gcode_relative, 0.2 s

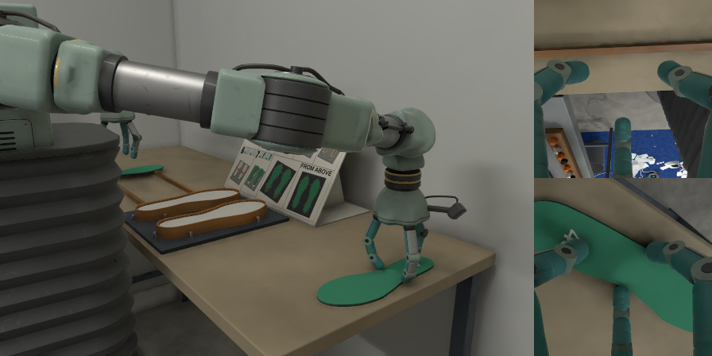R 617 -367 819, 3 1 -100, -100 -8 -3, 56, tips 0 -43 146, 29 15 148, -28 14 148. L 320 400 928, 1 -1 -100, 53 -85 1, 69, tips 0 43 147, 37 -21 147, -37 -22 146. Base. Camera 42 -866 1176, 50 83 -26, 86 -52 -1

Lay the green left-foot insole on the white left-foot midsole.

T1 G91 G1 X-0.2 Y0.3 Z2.7 A0.0 B0.0 C0.0 S40.6
T1 M100 (index) -1.7 -0.5 -0.4
T2 G91 G1 X0.0 Y0.0 Z0.0 A0.0 B0.0 C0.0 S69.8
